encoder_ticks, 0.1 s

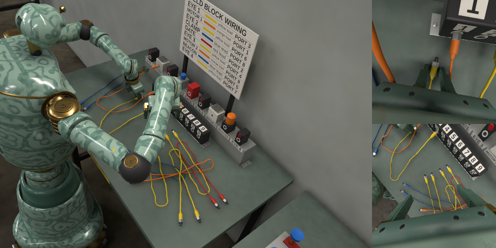R joints 104 80 -74 121 142 -107 15, 412 -317 1072, 16 30 -94, 89 -46 0, 110. L joints 93 14 -100 94 96 -91 106, 511 15 865, 24 -1 -97, -8 -100 -2, 27. Torso joints 286. Base. Camera -125 -1019 1937, 49 51 -71, 79 -60 12
3232,2964,1203,3430,3665,836,2215,110,3112,2209,906,3116,3141,1009,3256,27,286,0,0,2048

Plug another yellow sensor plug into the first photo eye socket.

3231,2963,1203,3429,3665,836,2215,110,3108,2209,910,3108,3136,1015,3245,27,287,0,0,2048
